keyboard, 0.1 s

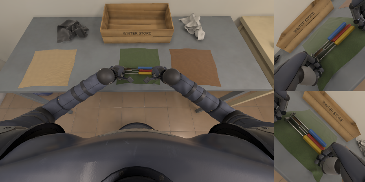R 112 584 345, 0 100 3, -18 -3 98, 0, tips 14 58 117, 22 52 125, 3 52 125, -13 51 122, -28 53 110. L -97 584 347, 0 100 3, -20 2 -98, 0, tips 14 -51 119, 21 -55 124, 4 -53 122, -13 -53 121, -28 -55 109. Base. Head 0 66. Camera 598, 0 91 41, 100 0 0

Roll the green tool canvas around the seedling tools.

R> thumb 0 2 0 index 0 -2 0 middle 0 -2 0 L> thumb -3 17 11 index 1 -9 6 middle -1 -3 3 ring 0 2 0 little 0 2 0
